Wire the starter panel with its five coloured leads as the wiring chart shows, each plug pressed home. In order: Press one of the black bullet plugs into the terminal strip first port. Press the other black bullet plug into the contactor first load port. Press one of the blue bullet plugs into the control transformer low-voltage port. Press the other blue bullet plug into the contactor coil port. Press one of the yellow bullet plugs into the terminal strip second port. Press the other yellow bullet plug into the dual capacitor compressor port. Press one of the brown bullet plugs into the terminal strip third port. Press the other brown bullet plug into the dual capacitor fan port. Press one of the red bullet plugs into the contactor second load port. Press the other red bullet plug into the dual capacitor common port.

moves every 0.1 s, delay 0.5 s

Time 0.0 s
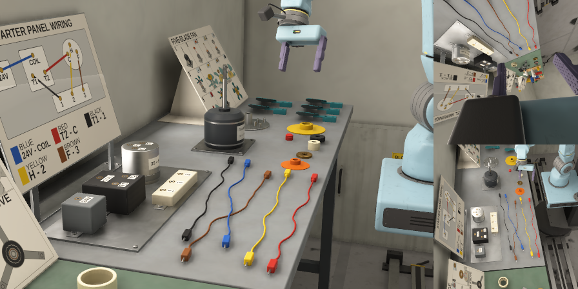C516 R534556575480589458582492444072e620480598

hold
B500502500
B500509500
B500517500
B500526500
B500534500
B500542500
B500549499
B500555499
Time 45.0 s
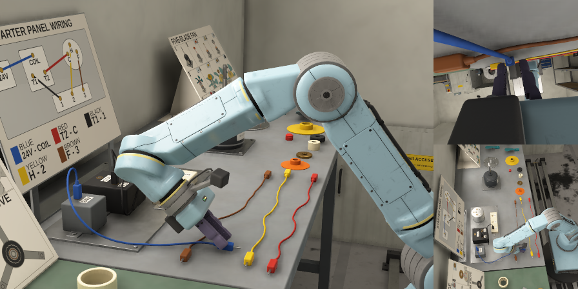C516 R501617483570570486521500598022e539547486

hold
hold
R500499500
R500497500
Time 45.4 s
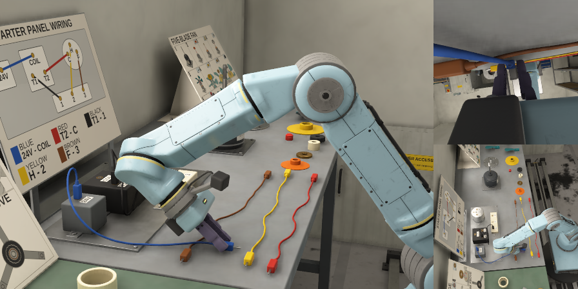C516 R501618483570570486520500598013e539547486

R499493500500500501500e503498497
R498486501500500502500
R495479504500499504500
R488473511500499508500
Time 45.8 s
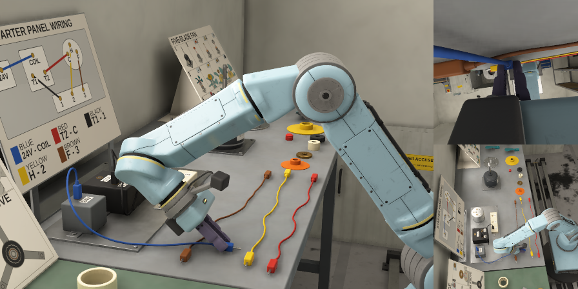C516 R501617483570570486520500598012e539547486

R480468516501499513500
R471466523502498520500
R463465530503497526500
R456464536503497531500
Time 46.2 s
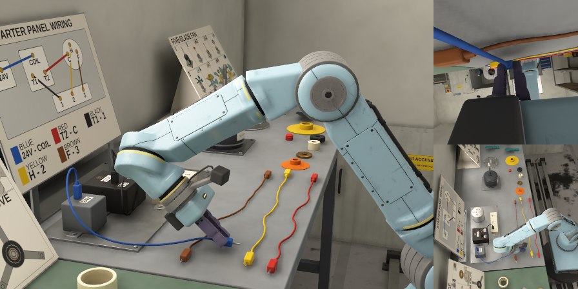C516 R500613483568572486520500598012e542546486

R450465540503497534500
R446467542503496537500
R446472542504496537500
R447477542504497537500
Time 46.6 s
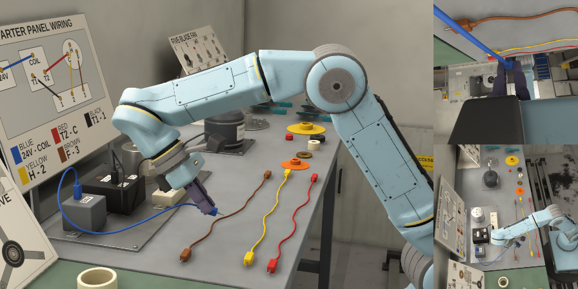C516 R490599492549586489517502599012e546543489

R448483541503497537500
R452491537503497534500
R458498533503497530500
R466506526502498524500
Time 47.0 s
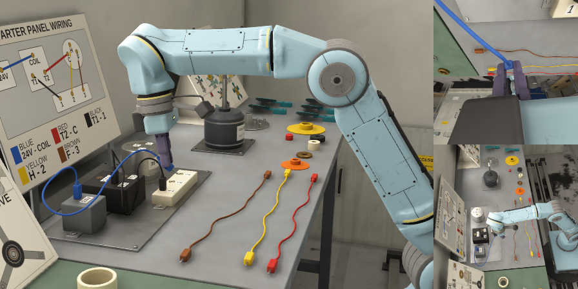C516 R468584509502600495509504599012e547542495

R474512521501499519500
R484521512501499512500
R491527507500500507500
R496529502
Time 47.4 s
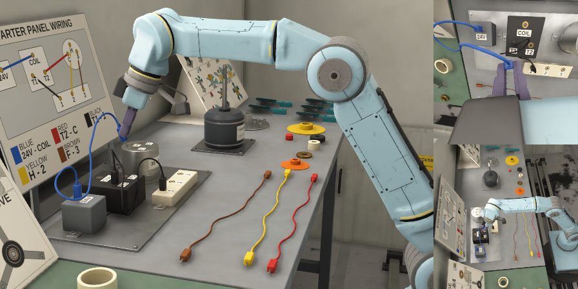C516 R447578526453588499502502600012e548542502

R499527501
R500519500
R500512499
R501506499
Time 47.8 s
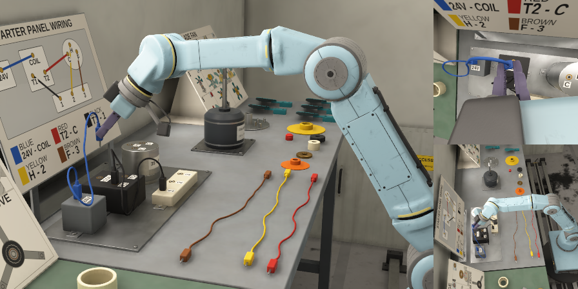C516 R438584534434575500499500600012e548543506

hold
R500500500
hold
hold
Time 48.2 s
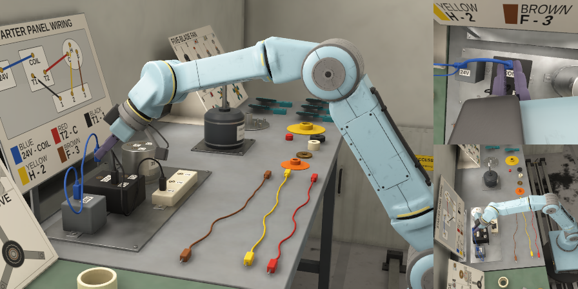C516 R437594534432574500500501600012e547544507

hold
R500501500
R501504500501500499500
R501506500
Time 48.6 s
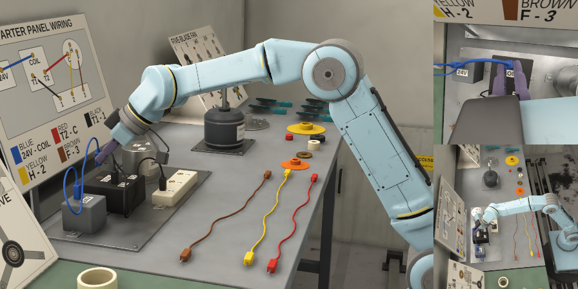C516 R437595534433574500500501600012e547544507

R500506499501500499500
R500505499
R500505500500500499500
R500506500
R500506500
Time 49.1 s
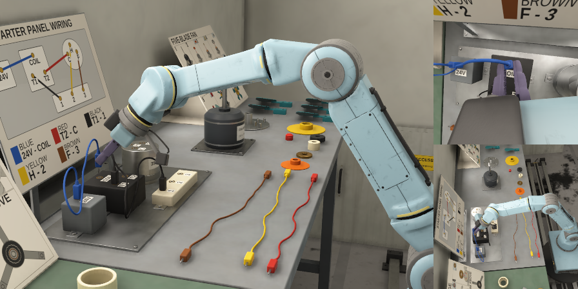C516 R437596534433574500500500600012e547544507

R500506500500500499500
R500507500
R500508500
R500508500500500499500
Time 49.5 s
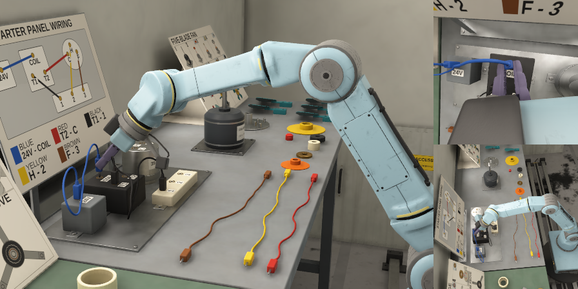C516 R437599534434575500500499600012e546544507

R500510500
R500511500
R500512500499500498500
hold
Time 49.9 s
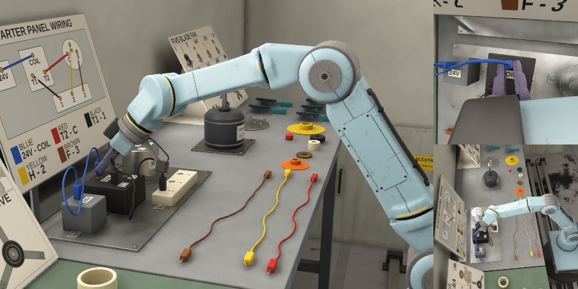C516 R437600534434575501500499600012e546544507

R500508500
R500506500500500498500
R500503500500500499500
R500501500500500500500
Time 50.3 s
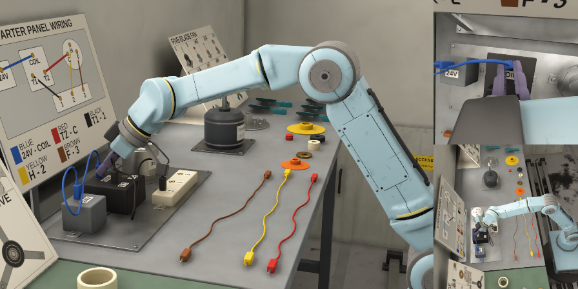C516 R437601534434575501500499600012e546545507

R500499500
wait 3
R500498500500500501510
hold
R501500500500500500500
hold
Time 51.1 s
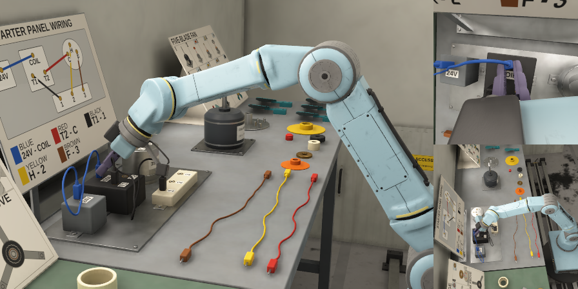C516 R437601534434575500500499600012e546545507

R500500500
R501496500
R502491500
R505481499
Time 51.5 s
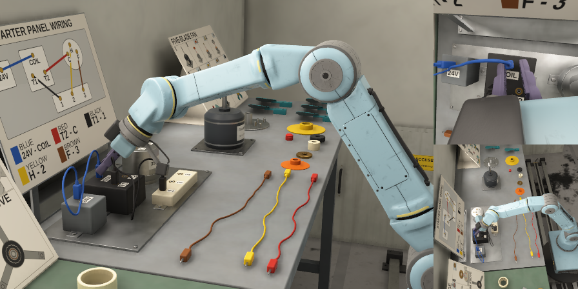C516 R437601534433575500500499600022e547544507

R507471499
R509463499
R508460500501500500500
R512464503505499500500
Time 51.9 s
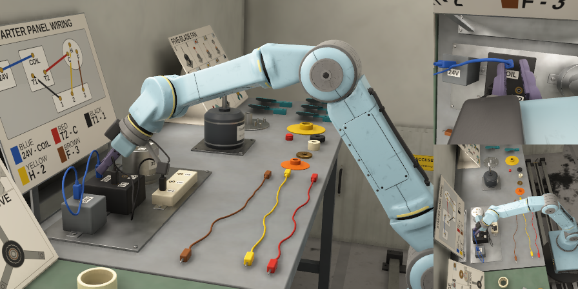C516 R438599534433575500500499600022e547544507

R516473506510498500500
R525481511515496500500
R533488515521495499500
R542494519527494496500
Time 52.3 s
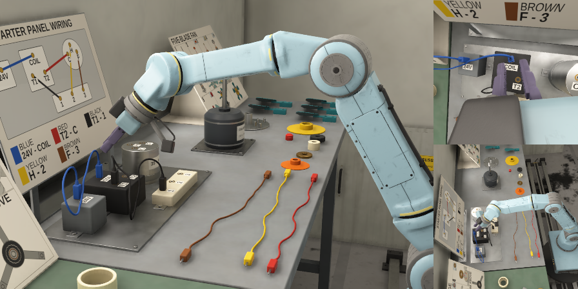C516 R441584534433574501500499600022e552541505

R549498521532493492500
R554499524534493488500
R554499523533493485500
R556501523532494480500
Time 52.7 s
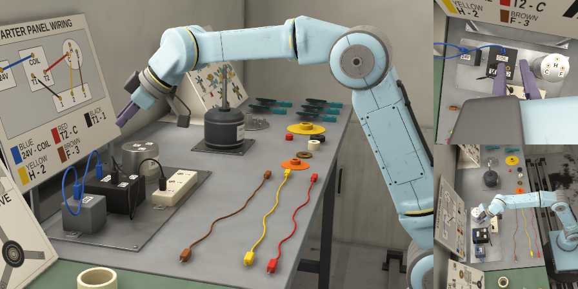C516 R452575538433573514494476597022e562536501

R558503524530495475500
R560508525529495471500
R561513525526495467500
R561521524522496463500
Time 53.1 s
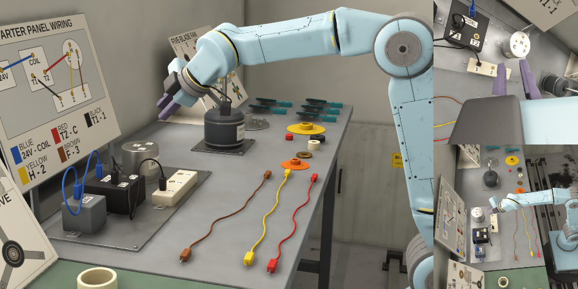C516 R475574548442570542477436573022e579530495

R561528524517497460500
R560533522512498460500
R556537520508499461500
R548537516504499466500
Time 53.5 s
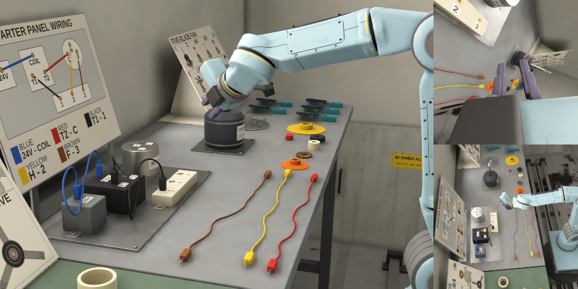C516 R500577558466565568443428540022e592529492

R539537513501500471500
R529532509499501479500
R518528506498501486500
R510520503499501493500
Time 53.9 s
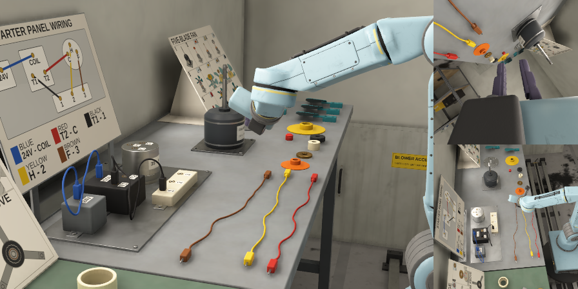C516 R526591567500561580409466525022e593528492

R503513501
R501507500
R500503500
hold
